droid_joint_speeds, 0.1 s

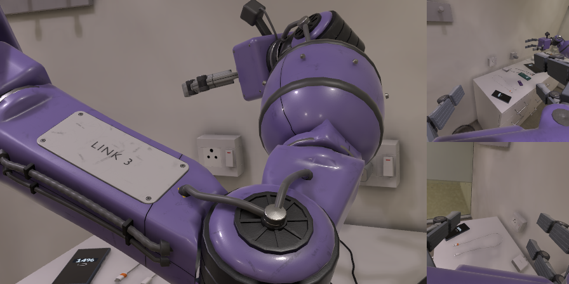R joints -29 39 76 118 -49 60 -52, 308 -532 351, 92 32 -24, 33 -94 1, 128. L joints 48 57 17 125 -62 68 -8, 467 98 441, 16 -97 -20, -94 -21 27, 128. Torso joints 436. Camera -540 -337 475, 95 -19 -25, -22 -97 -10

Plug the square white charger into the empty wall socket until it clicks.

[0.00, 0.00, 0.00, 0.00, 0.00, 0.00, 0.00, 0.00, 0.00, 0.00, 0.00, 0.00, 0.00, 0.00, 0.00, 0.00, 0.000]
